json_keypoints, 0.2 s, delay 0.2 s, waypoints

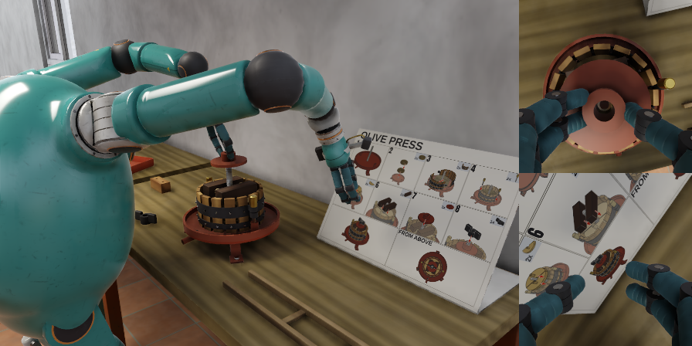R 460 -504 974, 35 -20 -91, -89 -37 -26, 37, tips 0 -28 145, 12 26 147, -12 27 147. L 369 -189 1046, 27 -16 -95, -51 -86 0, 29, tips 0 23 144, 12 -22 146, -12 -22 146. Base. Camera -457 -962 1338, 74 60 -30, 62 -78 -3
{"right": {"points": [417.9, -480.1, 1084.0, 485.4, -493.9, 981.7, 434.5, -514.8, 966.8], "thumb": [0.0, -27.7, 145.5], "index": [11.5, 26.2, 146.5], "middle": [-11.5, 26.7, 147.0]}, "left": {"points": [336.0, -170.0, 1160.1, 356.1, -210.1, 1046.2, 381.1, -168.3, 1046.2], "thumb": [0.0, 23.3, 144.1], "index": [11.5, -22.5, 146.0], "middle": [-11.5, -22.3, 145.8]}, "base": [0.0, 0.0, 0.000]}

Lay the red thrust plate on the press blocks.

{"right": {"points": [416.9, -479.9, 1084.6, 484.6, -493.7, 982.4, 433.6, -514.6, 967.4], "thumb": [0.0, -27.1, 145.6], "index": [11.5, 25.4, 146.6]}, "left": {"points": [335.7, -169.8, 1144.9, 359.5, -204.0, 1031.1, 377.2, -174.3, 1031.1], "thumb": [0.0, -6.7, 129.3], "index": [11.5, 2.3, 135.9], "middle": [-11.5, 2.2, 135.9]}}
